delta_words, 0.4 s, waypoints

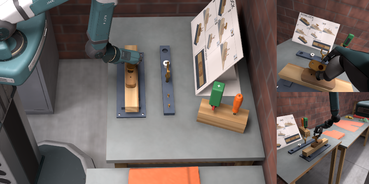R -22 1447 1161, 7 90 43, 99 -1 -14, 16, tips 15 25 124, 15 68 125, 6 45 63. Camera 1603, 0 82 57, 100 0 0

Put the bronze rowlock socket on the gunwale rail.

R left 7 down 10 near 7 tipaway 0 close 15t502518494i503482494m500500500
